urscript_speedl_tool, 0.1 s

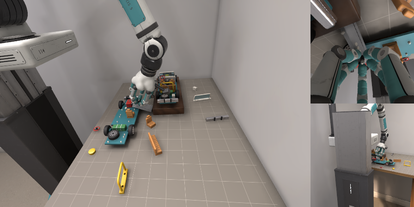R -110 334 551, -40 90 16, -91 -37 -19, 18, tips 0 -17 146, 16 -5 146, 10 14 146, -10 14 147, -16 -5 146. Base. Camera 406, -6 55 84, 99 11 0

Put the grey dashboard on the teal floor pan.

speedl(in_tool([0.000, 0.000, 0.000, 0.00, 0.00, 0.00]), a=5)
rq_move(229)
set_thumb([0.000, 0.000, 0.000])
set_index([0.000, 0.000, 0.000])
set_middle([-0.001, -0.014, -0.002])
set_ring([0.003, -0.010, 0.000])
set_little([0.014, 0.000, -0.002])
set_base([0.000, 0.000, 0.00])
